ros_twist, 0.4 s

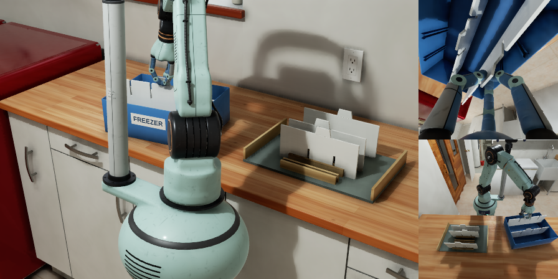R 320 390 193, 0 21 -98, -98 -20 -4, 1, tips 0 -10 147, 5 5 146, -6 5 146. Base. Camera -988 -792 882, 71 54 -46, 60 -80 -2

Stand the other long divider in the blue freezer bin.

twist: {linear: {x: -0.002, y: 0.001, z: -0.105}, angular: {x: 0.01, y: 0.00, z: 0.00}}
gripper: {position: 0.008}
thumb: {thumb_x: 0.000, thumb_y: 0.000, thumb_z: 0.000}
index: {index_x: 0.000, index_y: 0.000, index_z: 0.000}
middle: {middle_x: 0.000, middle_y: 0.000, middle_z: 0.000}
cmd_vel: {linear: {x: 0.000, y: 0.000}, angular: {z: 0.000}}
